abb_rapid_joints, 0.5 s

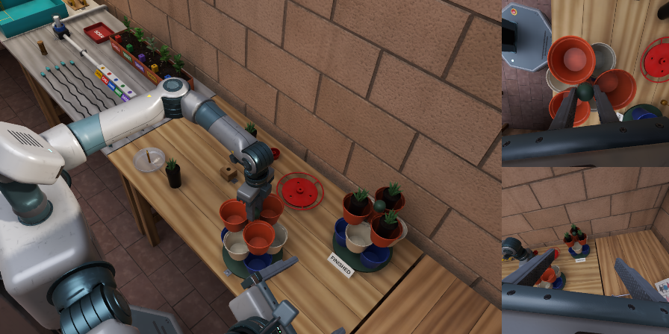R joints 14 86 54 126 104 -96 -132, 409 -473 659, 80 18 -57, 1 -96 -29, 128. L joints 91 10 -91 92 -90 89 -166, 582 -53 262, 0 0 -100, 92 38 0, 35. Torso joints 768. Base. Camera 152 -647 1340, 37 53 -76, 84 -55 2
T_ROB_R: MoveAbsJ [13.9,86.0,54.1,125.5,104.0,-96.4,-132.4], vmax, fine, tool0;
T_ROB_R: g_MoveTo 128.0;
T_ROB_L: MoveAbsJ [90.7,9.6,-91.0,91.7,-89.7,88.9,-165.6], vmax, fine, tool0;
T_ROB_L: g_MoveTo 34.8;
Set_torso [768.4];
Set_base [0.0,0.0,0.0];

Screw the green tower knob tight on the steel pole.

T_ROB_R: MoveAbsJ [13.9,87.1,54.0,124.6,104.4,-96.0,-132.5], vmax, fine, tool0;
T_ROB_L: MoveAbsJ [92.5,9.5,-92.5,91.5,-87.7,87.8,-118.9], vmax, fine, tool0;
T_ROB_L: g_MoveTo 46.8;
Set_torso [761.4];
Set_base [0.1,0.1,0.0];
